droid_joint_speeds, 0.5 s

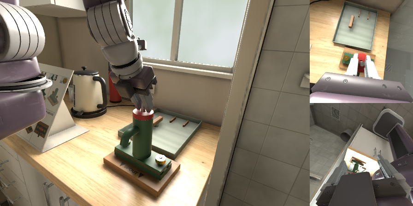R joints 4 -4 15 122 33 52 27, 339 -115 324, 3 44 -90, -80 -53 -28, 94. L joints 24 -4 38 129 -84 29 -32, 255 394 210, -1 53 -85, 100 3 1, 22. Torso joints 864. Base. Camera 493 44 375, -47 81 -35, 85 52 6

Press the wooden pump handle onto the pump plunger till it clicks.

[0.01, 0.00, 0.00, 0.01, 0.00, 0.00, -0.01, 0.00, -0.01, -0.02, -0.11, 0.07, 0.10, 0.01, -0.11, 0.76, 0.000, 0.000, 0.000, 0.000]
